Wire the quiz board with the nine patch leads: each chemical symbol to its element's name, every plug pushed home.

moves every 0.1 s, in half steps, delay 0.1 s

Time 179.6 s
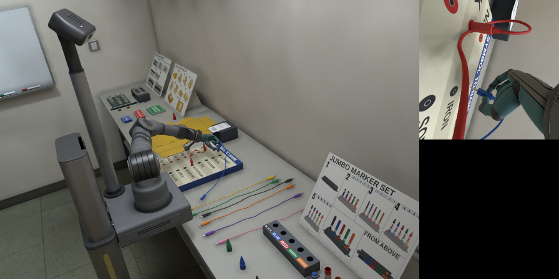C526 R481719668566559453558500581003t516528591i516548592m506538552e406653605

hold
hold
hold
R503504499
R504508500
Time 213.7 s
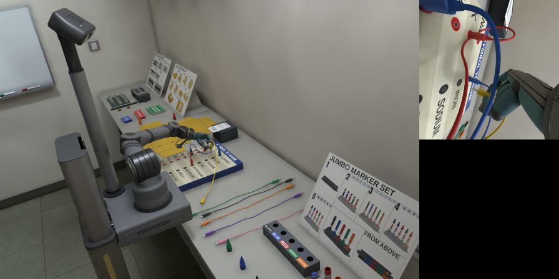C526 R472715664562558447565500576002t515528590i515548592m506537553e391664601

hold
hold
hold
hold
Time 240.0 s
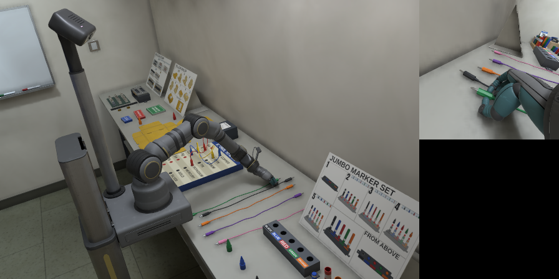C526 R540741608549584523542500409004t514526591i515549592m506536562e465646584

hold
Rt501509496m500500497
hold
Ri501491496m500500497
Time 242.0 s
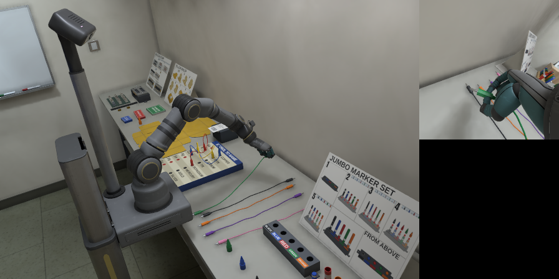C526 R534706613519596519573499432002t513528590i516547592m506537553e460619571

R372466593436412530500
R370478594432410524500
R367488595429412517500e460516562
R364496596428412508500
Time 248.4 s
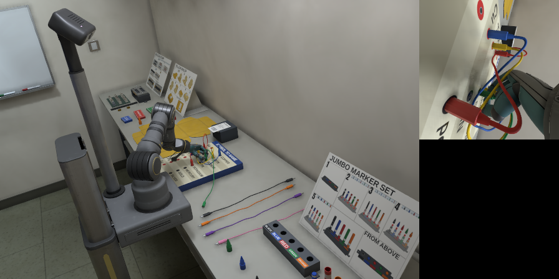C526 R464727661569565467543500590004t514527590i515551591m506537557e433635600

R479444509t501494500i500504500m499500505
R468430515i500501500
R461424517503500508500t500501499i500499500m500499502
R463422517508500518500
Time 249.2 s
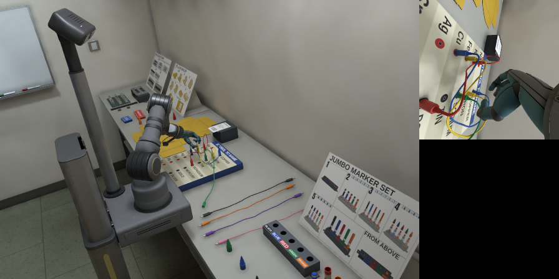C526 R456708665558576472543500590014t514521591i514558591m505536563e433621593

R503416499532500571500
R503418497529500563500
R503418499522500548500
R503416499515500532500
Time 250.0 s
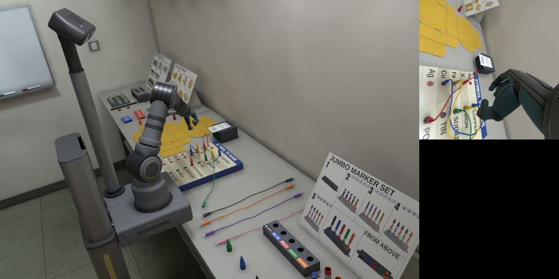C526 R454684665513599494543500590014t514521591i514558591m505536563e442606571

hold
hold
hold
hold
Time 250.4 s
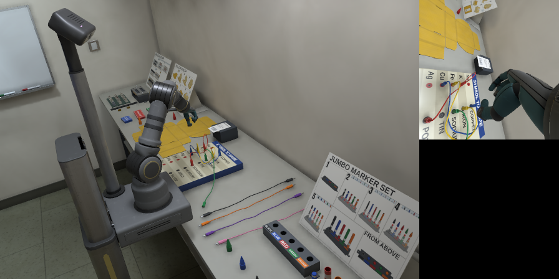C526 R454680665513599494543500591014t514521591i514558591m505536563e441605570

B500496500
B499484500
R503498497502500501500 B498471500
B498465500
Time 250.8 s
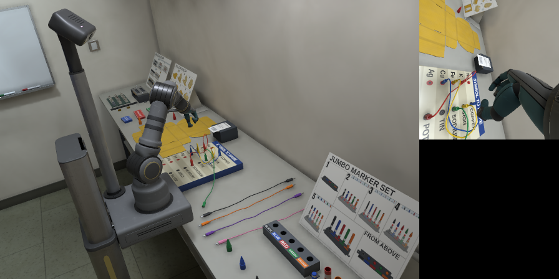C526 R455681662513599493543501591014t514521591i514558591m505536563e442605567

B498472500
hold
hold
hold
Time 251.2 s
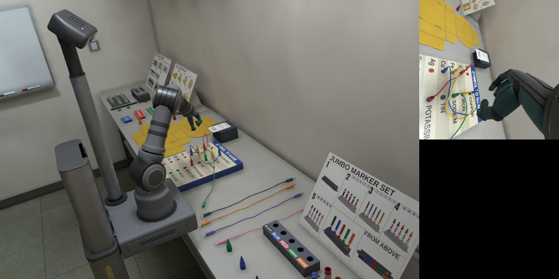C526 R459680652512599494543500590014t514521591i514558591m505536563e446605557

hold
hold
hold
hold
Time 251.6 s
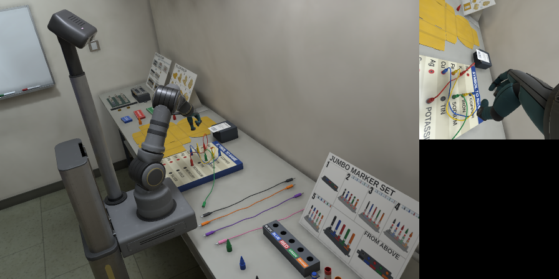C526 R459680653513599494543500591014t514521591i514558591m505536563e446605558

R500506483499492493500
R501512466499484487500
R502522442499470476500
R501528423497456469500
R501540401497436469500
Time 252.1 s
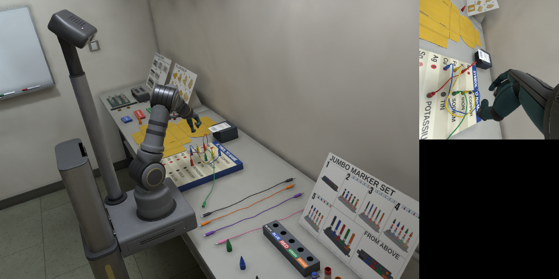C526 R459682649519598495536498593014t514521591i514558591m505536563e444603555

R502548389495424474500
R500548397494430487500
R500542414492442499500e502488451
R501538434491454505500
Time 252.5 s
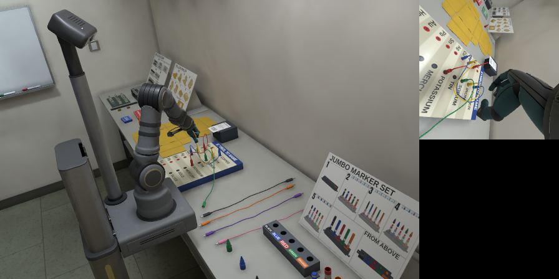C526 R459688634535594504500496600014t514521591i514558591m505536563e437597545

R503532445492462510500
R502526451496464511500
R499520459494468515500e679596402
R504506469497474512500e692642392
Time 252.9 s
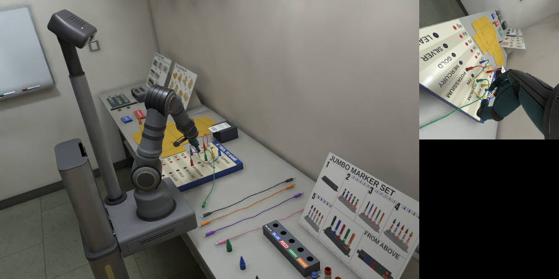C526 R459695624530595506477501597014t514521591i514558591m505536563e448599537

R509496482501484509500e669660406
R514490493e620644432
Re569598463
hold
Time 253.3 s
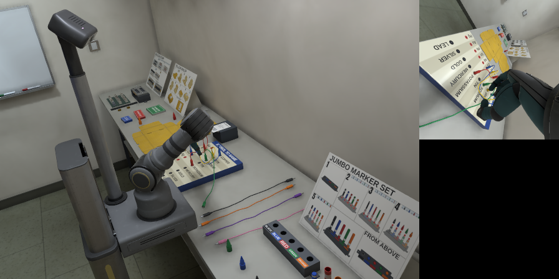C526 R459696620524597508465501594014t514521591i514558591m505536563e474620522

hold
hold
R501500498
hold
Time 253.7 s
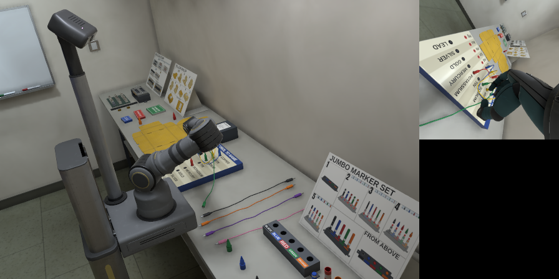C526 R459695620524597509465500594014t514521591i514558591m505536563e478626520

hold
R501508486503498497500
R501516470509496493500
R500528451514490491500
R498536441518482492500e478490437
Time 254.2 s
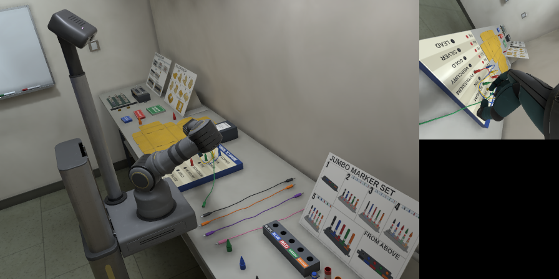C526 R460697618526596511464498593014t514521591i514558591m505536563e478626518

R494540446513478499500e443428481
R497530460508482501500e394362544
R505518472503486503500e373348581
R505510476500486504500e385382583
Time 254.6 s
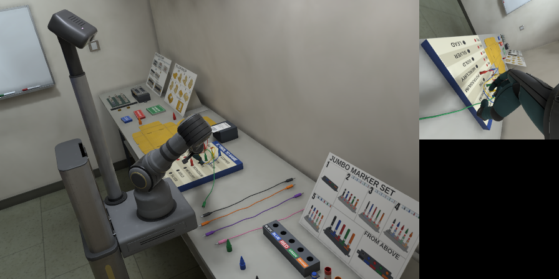C526 R459702611526594521455492589014t514521591i514558591m505536563e470617514

R506506479500484504500e419430562
R506506479500484504500e454466540
R506516474495476513500e479486541
R507526466488464530500
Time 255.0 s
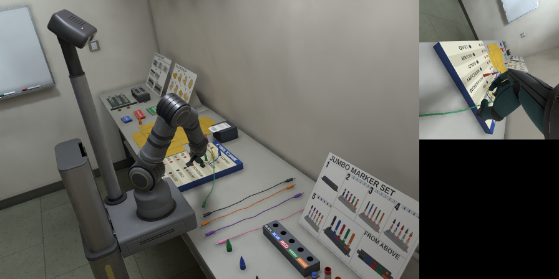C526 R460704607522595523448491585014t514521591i514558591m505536563e456602524

R508536458476448544500
R510544452461436553500
R511552451446430549500
R510556454434426540500
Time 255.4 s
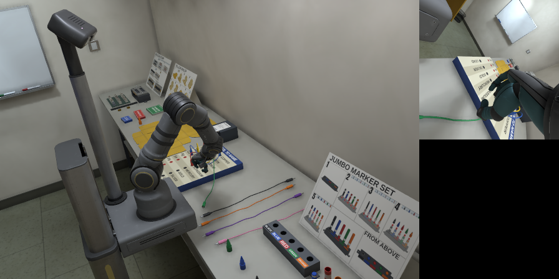C526 R460709602494599515429485569014t514521591i514558591m505536563e460605533

R507554462429426527500
R506552470429430517500
R502546479434440508500
R501542486444450501500
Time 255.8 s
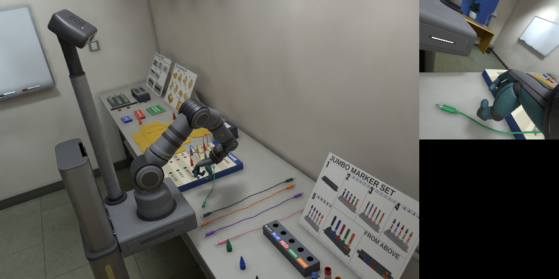C526 R460717595480594474409492541014t514521591i514558591m505536563e469618549

R498542488455462499500
R497544490470474499500
R497546490483486500500
R499542493492492499500
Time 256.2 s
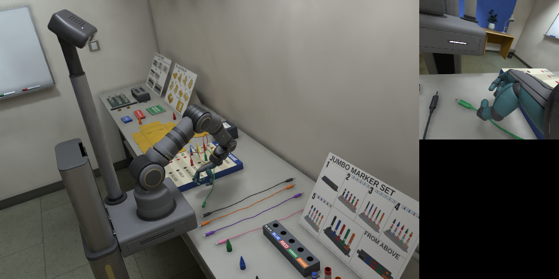C526 R460724592487585449403499522014t514521591i514558591m505536563e469629562

R500534496
hold
hold
hold
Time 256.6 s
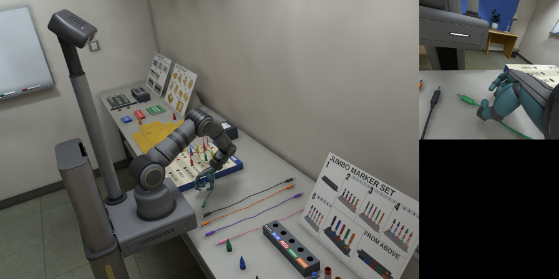C526 R460729591489584446402500520014t514521591i514558591m505536563e470634565

hold
R500500496
R500506485
R499516471500502500500
R497528460
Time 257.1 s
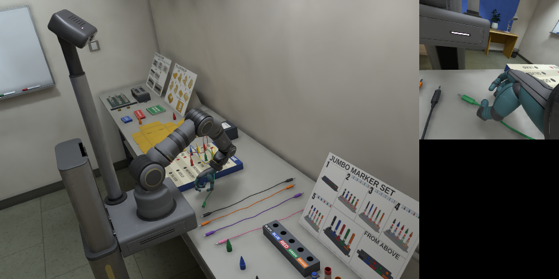C526 R460730590489584446402500520014t514521591i514558591m505536563e470634565

R495538453
R496542457
R497542464
R497538475
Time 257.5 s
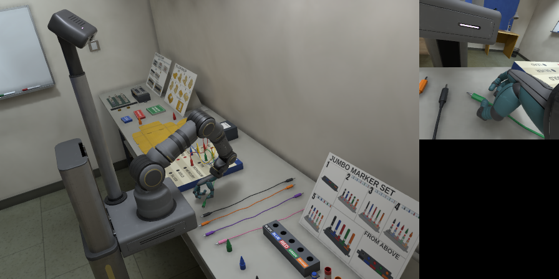C526 R459736584489584447402500521014t514521591i514558591m505536563e472635563

R499530487
R500520494
hold
hold
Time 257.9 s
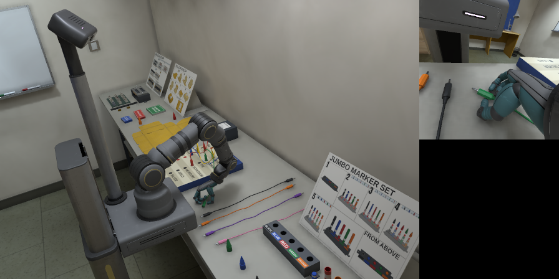C526 R459740582489584446402500521014t514521591i514558591m505536563e473638563

hold
hold
hold
Rt500504500i500495500
hold
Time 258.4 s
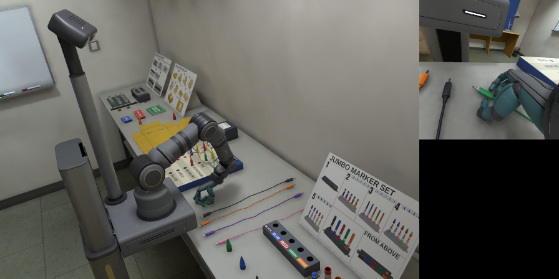C526 R459741582489584446402500521013t514521591i514558591m505536563e473638563

Rt500504500i501495500
Rt500503500i501495500
Ri501495500
Rt500502500i500495500
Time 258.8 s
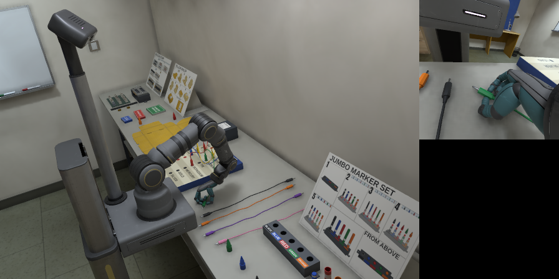C526 R459740581489584446402500521006t515526591i515551592m505536562e473638563

Rt500502500i500495500
Rt500500499i500499499
Rt500503497i501496497m500500498
Rt501507496i502493495m500500497
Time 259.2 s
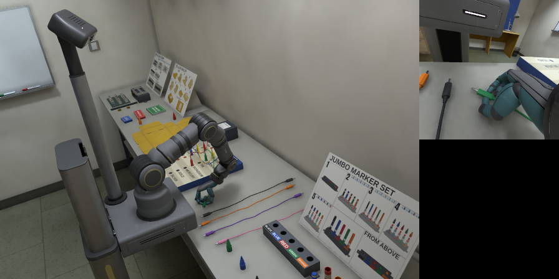C526 R459740581489584446402500521004t514526591i515549592m505536563e473638563

Rt501508496i502492495
Rt501509497i501492496m500500497
Rm500500497
hold
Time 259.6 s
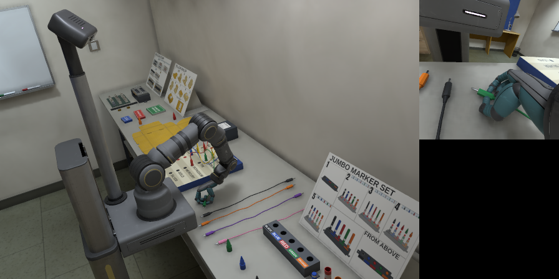C526 R459741581489584446402500521002t514527590i516547591m505536559e473638563

Rm500500497
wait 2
R500484500t502512494i503488494m500500498
R499468504t502514493i503487493
R496444511502502501500t502515492i503486492m500501498
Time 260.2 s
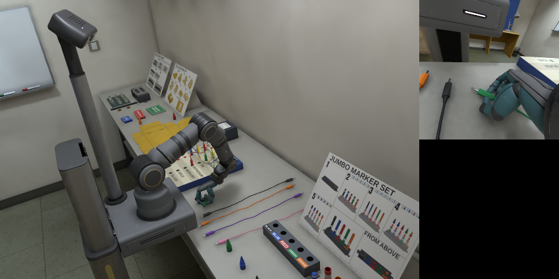C526 R459740581489584446402500521002t514528590i515547591m505536555e473638563

R494424521504504500500
R490402535510508497500
R487386549517514496500m500501499
R482374566524520494500e455406462
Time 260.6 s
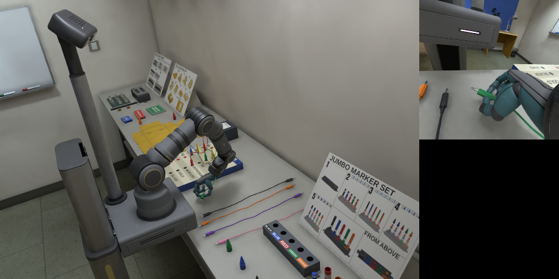C526 R458730585488585449403500523002t514528590i516547591m505537553e471630561

R476368581532524491500
R471374600537528489500
R465386613540530486500
R462402627542532482500
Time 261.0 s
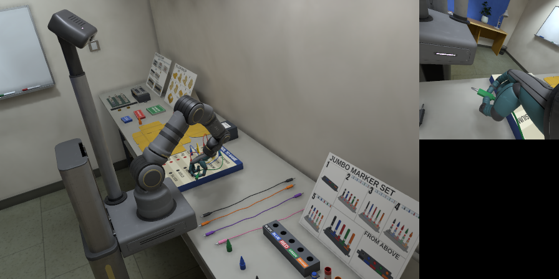C526 R455710597488592464406501534002t514528590i516547591m505538552e463615555

R458414636544536481500
R455424644546538477500
R454432647547540474500
R455440650547540469500
